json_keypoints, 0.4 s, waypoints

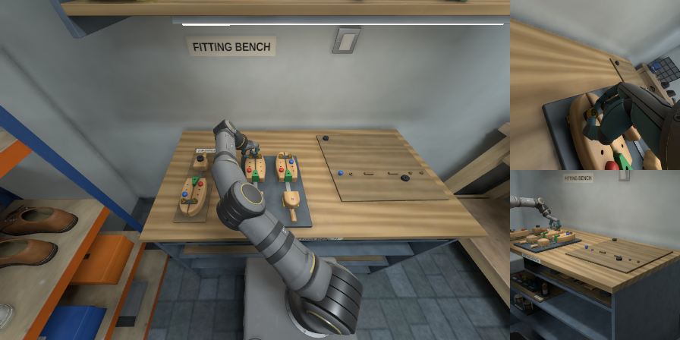R 580 177 59, 1 0 -100, 47 -88 0, 6, tips 14 25 90, 15 51 92, 6 38 53. Base. Head 0 49. Camera 18 159 624, 65 0 -76, 0 -100 0
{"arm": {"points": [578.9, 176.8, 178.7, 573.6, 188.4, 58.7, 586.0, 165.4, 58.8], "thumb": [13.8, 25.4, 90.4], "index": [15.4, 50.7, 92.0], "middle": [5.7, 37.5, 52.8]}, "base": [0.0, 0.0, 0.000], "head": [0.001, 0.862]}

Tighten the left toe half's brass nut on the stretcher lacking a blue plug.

{"arm": {"points": [581.1, 178.0, 181.2, 574.3, 188.6, 61.2, 587.0, 167.2, 61.2], "thumb": [13.9, 24.4, 90.4], "index": [15.4, 49.7, 92.0], "middle": [5.7, 37.6, 52.7]}, "base": [0.1, 0.2, 0.000]}
